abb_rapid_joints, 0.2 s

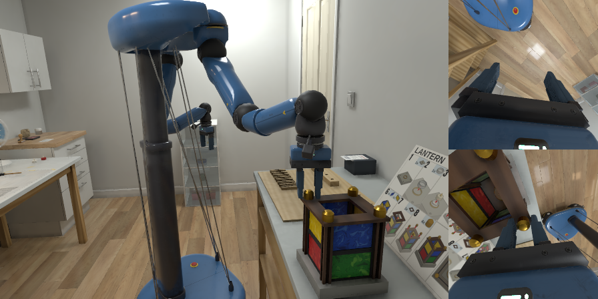R joints 96 45 63 0 -108 -148, 15 -807 207, 0 0 -100, -78 63 0, 33. L joints 9 -25 134 0 -109 -9, 271 244 102, 0 0 -100, 0 100 0, 94. Torso joints 787. Base. Camera -539 -1325 512, 49 84 -24, 85 -52 -5
T_ROB_R: MoveAbsJ [96.2,44.6,63.1,-0.2,-107.8,-147.5], vmax, fine, tool0;
T_ROB_R: g_MoveTo 32.8;
T_ROB_L: MoveAbsJ [8.6,-25.0,134.0,0.1,-108.9,-8.8], vmax, fine, tool0;
T_ROB_L: g_MoveTo 94.0;
Set_torso [787.0];
Set_base [0.0,0.0,0.0];

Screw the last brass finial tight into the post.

T_ROB_R: MoveAbsJ [96.3,44.4,63.5,-0.2,-107.9,-163.0], vmax, fine, tool0;
T_ROB_R: g_MoveTo 0.0;
Set_base [0.1,0.2,0.0];
